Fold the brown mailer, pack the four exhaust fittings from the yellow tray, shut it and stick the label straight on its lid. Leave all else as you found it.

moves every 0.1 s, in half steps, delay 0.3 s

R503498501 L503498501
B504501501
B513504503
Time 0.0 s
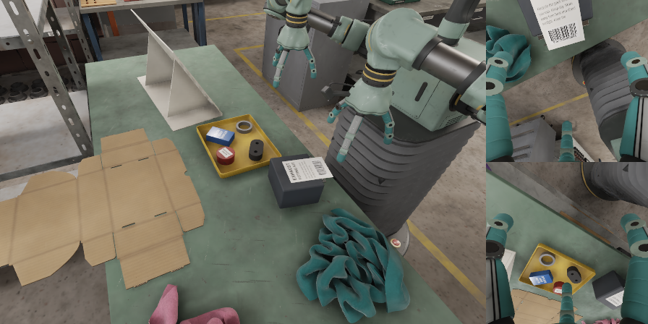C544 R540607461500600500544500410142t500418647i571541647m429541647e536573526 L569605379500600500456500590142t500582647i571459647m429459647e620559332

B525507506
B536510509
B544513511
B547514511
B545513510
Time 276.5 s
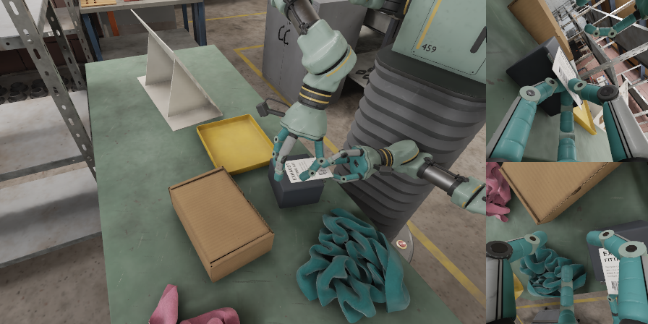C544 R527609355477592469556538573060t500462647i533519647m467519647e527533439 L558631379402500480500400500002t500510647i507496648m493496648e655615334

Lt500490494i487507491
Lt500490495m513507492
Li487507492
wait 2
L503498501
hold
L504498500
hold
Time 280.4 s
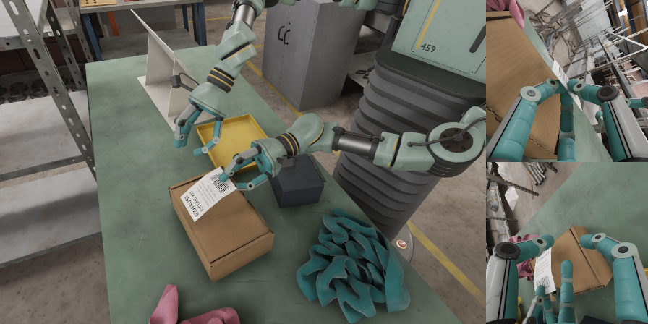C544 R470608373454571447547570553040t500472647i524514646m476514646e518546469 L494615352415518450485402491000t500509646i506497646m494497646e608591355

R505496497 L506494499
R507496496
hold
hold
hold
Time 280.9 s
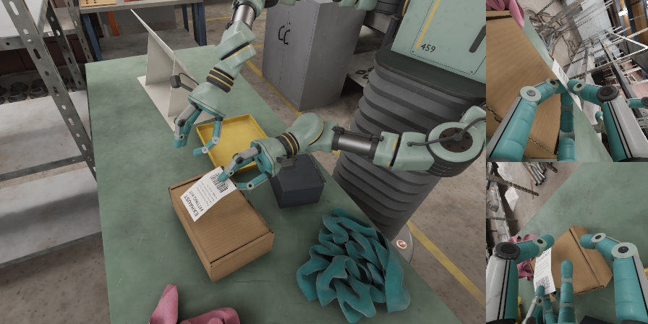C544 R470608373454571447547570553040t500472647i524514646m476514646e518546469 L493615352415518450485402491000t500509646i506497646m494497646e608591355

hold
R510506457504500496500 L505512502498500501500
R513516413509502491500 L508528503499500503500
R519524372514504488500 L511542504499502503500
R519530363516506488500 L512544501499502503500
R523538379 L510532502
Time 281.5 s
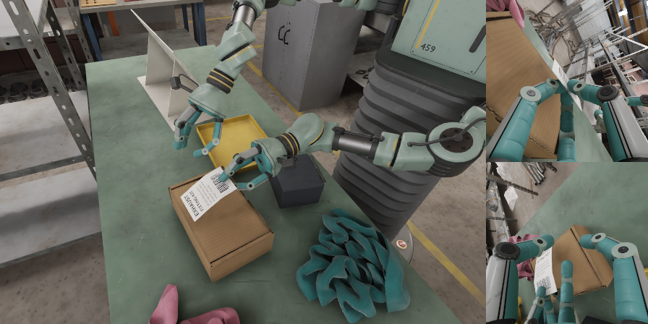C544 R471608370454572448548569554040t500472647i524514646m476514646e518546468 L494615352415517450485402491000t500509646i506497646m494497646e608591354

R525548407506502495500
R523554439503502496500
R519556462
R513552480
R511546490
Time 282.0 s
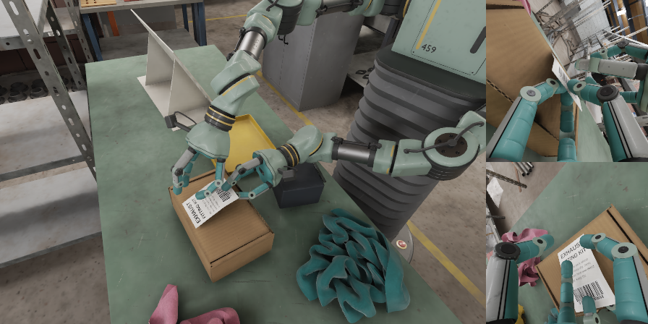C544 R474617345459580455554561558040t500472647i524514646m476514646e526552437 L495623352415516450486401492000t500509646i506497646m494497646e609595357

R507530496
hold
hold
Rm498504502
Ri500505502
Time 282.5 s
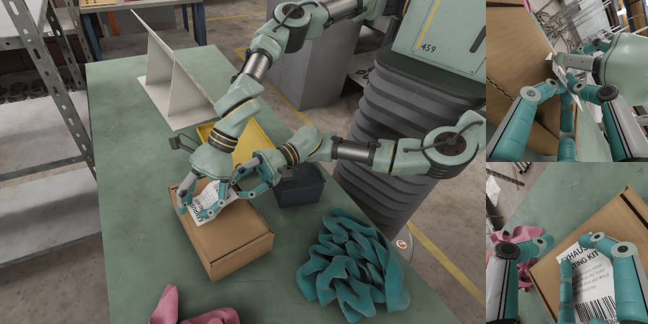C544 R475626341459580456555560558038t500472647i524511646m477512645e531560429 L495623353415516450486401492000t500509646i506496646m494496646e609595357

Rm498505502
Ri500506502m497506502
hold
Ri501507502m497507502 L506496504t500492495i489507492m511507492
Ri501507502 L514498506t500498498i497502497m503502497
Ri501508502m496507503 L528500515t500506500i506497500m494497500
Rm496507503 L544498525t500509501i510495501m490495501e522518482
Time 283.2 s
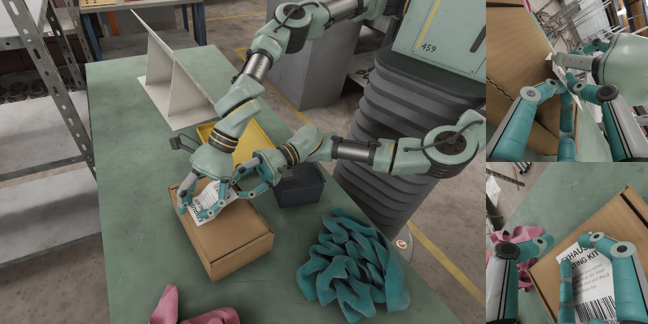C544 R475626341459580456555560558037t500472647i524511646m477512646e531560428 L495623353415516450486401492000t500509646i506496646m494496646e609595357

R506510504i502508502m496507503 L556496532t500509501e529524477
Rm496507502 L565492537t500508501i509497500m489497501e533528477
R516504510501502502500 L572488520m493498500e541528466
R536490518499504503500i504507502e480470528 L579480488t500502500i503499500m497499500e554520447
R554482527497506504500i504507502m497508502 L588472456i501500500e567510424
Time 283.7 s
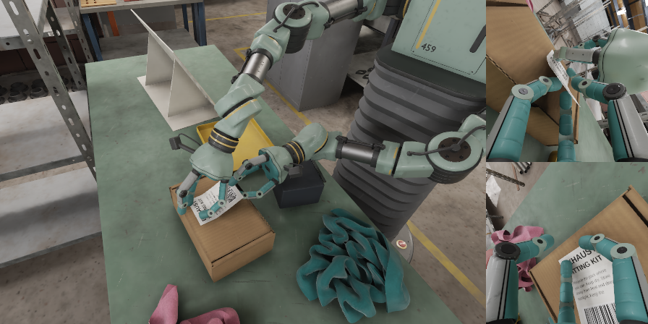C544 R476625341459580456555560558039t500472647i522514646m476513647e531560428 L501623356415516450486401492019t500518647i515490647m486491647e613599353

R548498525497506504500 L599464438
R536516518 L608458431
R519522511498502501500i500499500m500499500 L613456426
R516516510i500499500m500500499 L606460430
R529496517498504501500i499502500m500502500 L573470448
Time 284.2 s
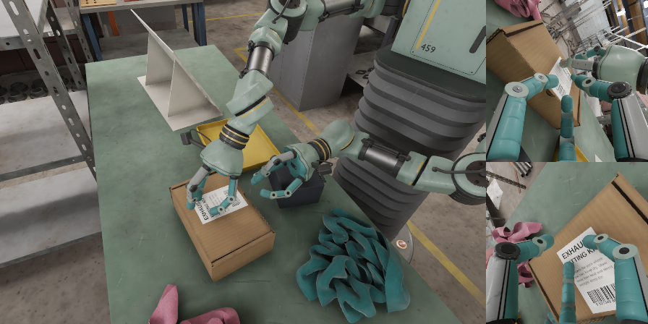C544 R482624344456578456555563555045t500472647i526518648m474518648e527554435 L518618352415516450486401492026t500521647i519489647m481490647e628602339

R542484526496506502500i498504500
R539496525497506504500i498505500
R525514519i499502500m500501500
R512520512i500499499m501498499
R510510506500502500500i500499500
